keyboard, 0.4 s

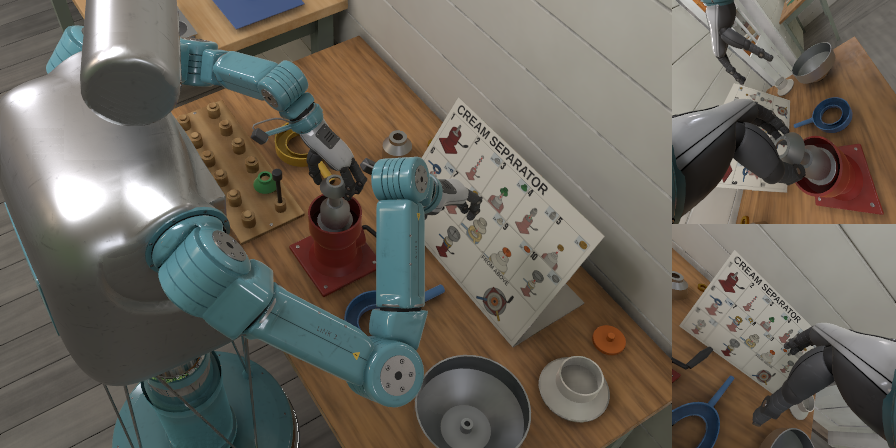R 170 1043 792, 0 100 0, 86 0 51, 96, tips 15 -12 123, 21 106 124, 4 106 125. L -14 1097 926, 2 100 -1, -86 2 51, 53, tips 15 -12 124, 21 -81 126, 4 -81 126. Base. Camera 1333, -1 80 61, 100 1 0

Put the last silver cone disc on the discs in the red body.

L> f38 l1 x15
